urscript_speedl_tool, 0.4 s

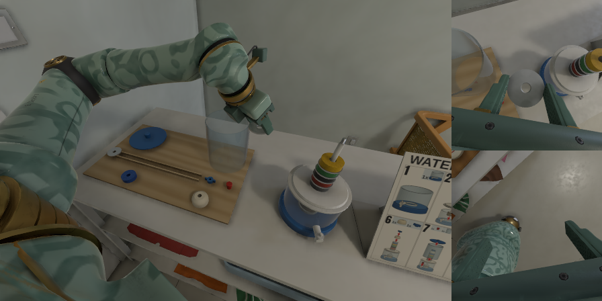R 437 600 -140, 0 100 -1, 72 0 -69, 110. L 84 259 385, 46 82 34, 59 1 -81, 52. Base. Head 36 42. Camera 1336, 0 67 74, 100 0 0

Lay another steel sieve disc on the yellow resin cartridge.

speedl(in_tool([0.000, 0.000, 0.000, 0.00, 0.00, 0.00]), a=5) # right
rq_move(0) # right
speedl(in_tool([0.135, 0.249, 0.000, -0.42, 0.00, 0.63]), a=5) # left
rq_move(157) # left
set_base([0.000, 0.000, 0.000])
set_head([0.00, 0.00])
